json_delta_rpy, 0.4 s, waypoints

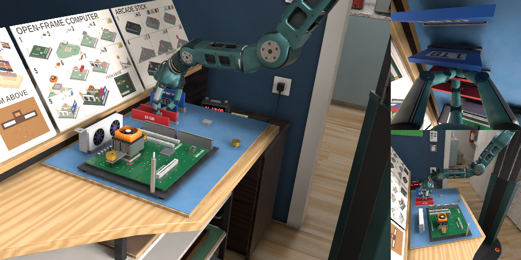R 490 -341 46, 24 -8 -97, -49 85 -19, 4, tips 0 -8 150, 7 4 152, -12 7 153. Base. Camera 478 946 563, -8 -91 -41, -100 5 7

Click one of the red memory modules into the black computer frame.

{"arm": {"position": {"x": 0.1, "y": -0.2, "z": 2.3}, "grip": 0.02, "thumb": {"thumb_x": 0.0, "thumb_y": 9.7, "thumb_z": -5.3}, "index": {"index_x": -21.1, "index_y": -10.8, "index_z": -14.7}, "middle": {"middle_x": 24.3, "middle_y": -13.9, "middle_z": -16.4}}}
